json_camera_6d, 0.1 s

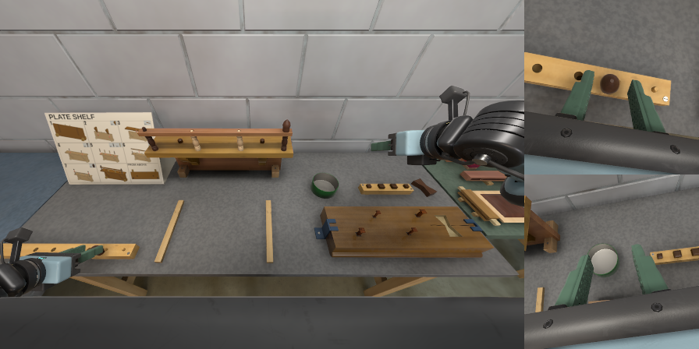R 323 -73 454, -6 -9 99, 100 -6 6, 46. L -490 214 494, 1 4 100, 100 2 -1, 41. Base. Head 0 47. Camera 1398, 0 -68 -73
{"right": {"position": [0.323, -0.073, 0.454], "rotation": [-0.052, -0.994, -0.091, 0.997, -0.058, 0.057], "gripper": 0.046}, "left": {"position": [-0.490, 0.214, 0.494], "rotation": [0.018, -0.999, 0.035, 1.000, 0.018, -0.009], "gripper": 0.041}, "base": [0.000, 0.000, 0.000], "head": [0.000, 0.820]}

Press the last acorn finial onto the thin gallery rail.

{"right": {"position": [0.323, -0.073, 0.454], "rotation": [-0.052, -0.994, -0.091, 0.997, -0.058, 0.056], "gripper": 0.046}, "left": {"position": [-0.491, 0.218, 0.508], "rotation": [0.015, -0.999, 0.031, 1.000, 0.014, -0.012], "gripper": 0.041}, "base": [0.000, 0.000, 0.000], "head": [0.000, 0.820]}
